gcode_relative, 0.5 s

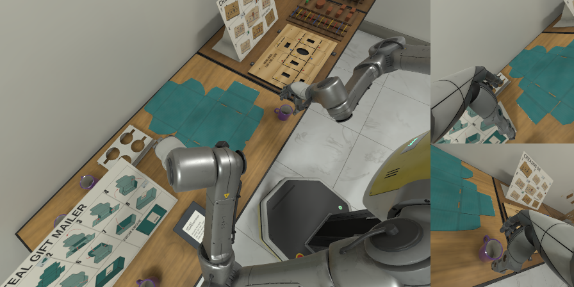R 468 -136 824, 0 0 -100, 93 -38 0, 69, tips 12 8 134, 25 94 135, 6 94 135, -11 94 131. L 525 367 998, 0 0 -100, -100 0 0, 104, tips 9 10 133, 25 -112 135, 7 -113 135, -11 -113 131. Base. Camera 299 411 1548, 32 -25 -91, -68 -73 -4

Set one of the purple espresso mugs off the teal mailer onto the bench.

T1 G91 G1 X-0.9 Y-1.1 Z-24.9 A0.0 B0.0 C0.0 S68.9
